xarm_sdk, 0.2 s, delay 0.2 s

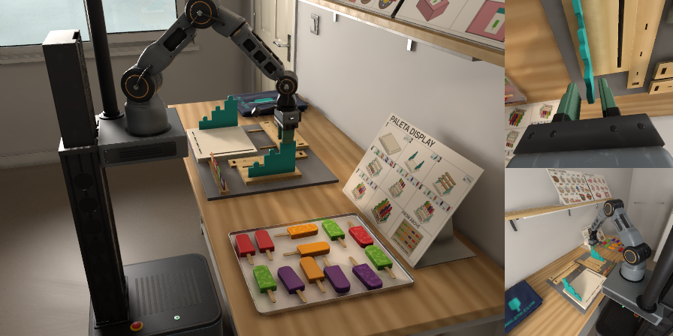R 500 -177 160, -1 0 -100, 1 100 0, 32. Base. Camera 12 -1536 775, 23 86 -45, 96 -27 -1
arm.set_servo_cartesian([500.0, -177.4, 160.1, 179.9, -0.3, 179.4])
arm.set_gripper_position(287)
base.move(0.0, 0.0, 0.0)

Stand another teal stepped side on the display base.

arm.set_servo_cartesian([500.0, -177.5, 123.1, 179.9, -0.3, 179.4])
